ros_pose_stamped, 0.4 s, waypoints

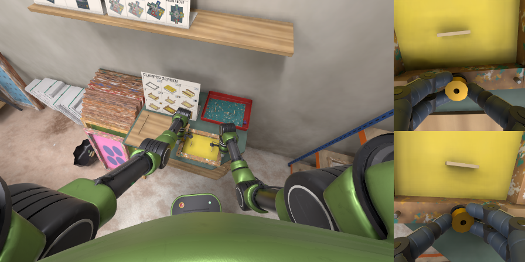R 441 -198 51, 19 -4 -98, 97 -13 20, 14, tips 0 -15 144, 12 16 146, -12 16 146. L 535 59 52, 5 -4 -100, -86 51 -6, 14, tips 0 15 145, 12 -16 147, -12 -15 146. Base. Head -5 62. Camera 99 -6 986, 47 -4 -88, -8 -100 0
right_pose: {position: {x: 0.4408, y: -0.1978, z: 0.0512}, orientation: {x: 0.751, y: 0.653, z: 0.062, w: 0.078}}
right_gripper: {position: 0.0141}
right_thumb: {thumb_x: 0.0000, thumb_y: -0.0152, thumb_z: 0.1445}
right_index: {index_x: 0.0115, index_y: 0.0160, index_z: 0.1457}
right_middle: {middle_x: -0.0115, middle_y: 0.0160, middle_z: 0.1463}
left_pose: {position: {x: 0.5347, y: 0.0592, z: 0.0519}, orientation: {x: -0.492, y: 0.870, z: -0.030, w: 0.011}}
left_gripper: {position: 0.0137}
left_thumb: {thumb_x: 0.0000, thumb_y: 0.0151, thumb_z: 0.1446}
left_index: {index_x: 0.0115, index_y: -0.0162, index_z: 0.1466}
left_middle: {middle_x: -0.0115, middle_y: -0.0151, middle_z: 0.1459}
base: {forward: 0.0000, left: 0.0000, turn_left: 0.000}
head: {pan: -0.081, tilt: 1.079}

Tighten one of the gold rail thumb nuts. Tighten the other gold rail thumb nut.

right_pose: {position: {x: 0.4428, y: -0.1943, z: 0.0523}, orientation: {x: 0.975, y: 0.201, z: 0.020, w: 0.094}}
right_gripper: {position: 0.0008}
right_thumb: {thumb_x: 0.0000, thumb_y: 0.0045, thumb_z: 0.1357}
right_index: {index_x: 0.0115, index_y: 0.0023, index_z: 0.1400}
right_middle: {middle_x: -0.0115, middle_y: 0.0002, middle_z: 0.1403}
left_pose: {position: {x: 0.5365, y: 0.0594, z: 0.0520}, orientation: {x: 0.001, y: 1.000, z: -0.028, w: -0.002}}
left_gripper: {position: 0.0000}
left_thumb: {thumb_x: 0.0000, thumb_y: -0.0053, thumb_z: 0.1350}
left_index: {index_x: 0.0115, index_y: 0.0014, index_z: 0.1397}
left_middle: {middle_x: -0.0115, middle_y: -0.0008, middle_z: 0.1400}
base: {forward: 0.0001, left: -0.0002, turn_left: -0.001}
